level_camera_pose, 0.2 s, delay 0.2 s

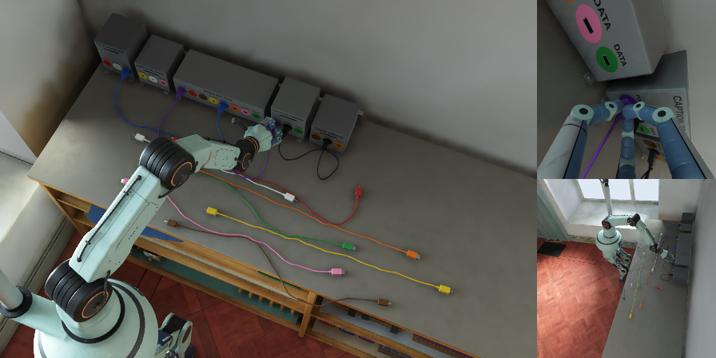R 18 1636 977, 45 52 73, 81 -57 -9, 5, tips 0 -13 145, 1 1 140, -13 10 146. Base. Camera 2512, 0 90 43, 100 0 0
R505909494545552573581443491005t500500500i500500500m500500500 B500500500

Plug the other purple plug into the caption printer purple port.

R505909496545551574581442490019t500523485i482489485m530480476
